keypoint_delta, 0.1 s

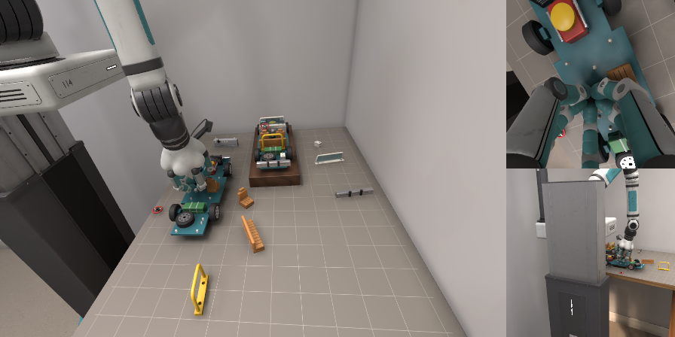R -189 350 494, -1 96 29, 4 29 -96, 10, tips 0 -12 145, 12 -4 145, 9 11 145, -8 11 145, -12 -4 145. Base. Camera 406, -6 55 84, 99 11 0

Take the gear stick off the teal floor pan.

R498487496502501495503498503t500501500i499501499m498498499r502499499l501500499
